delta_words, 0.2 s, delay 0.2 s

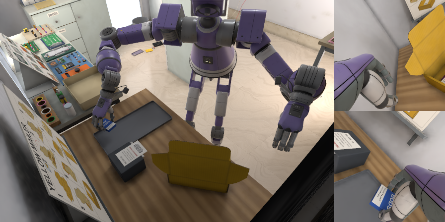R -347 804 721, -3 100 -5, -52 -6 -85, 45, tips 16 15 124, 21 76 125, 4 75 125, -13 75 122. L 317 635 458, -11 98 -17, 50 20 84, 30, tips 15 -24 124, 21 -70 125, 4 -69 125, -13 -70 121. Base. Camera 883, -6 71 70, 100 8 0

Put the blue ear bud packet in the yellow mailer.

R right 69 up 40 near 34 tipnear 4 ccw 4 tipleft 2 close 15t499512498i500493499m500496499r500498499 L right 0 open 1t500500499 B500500500
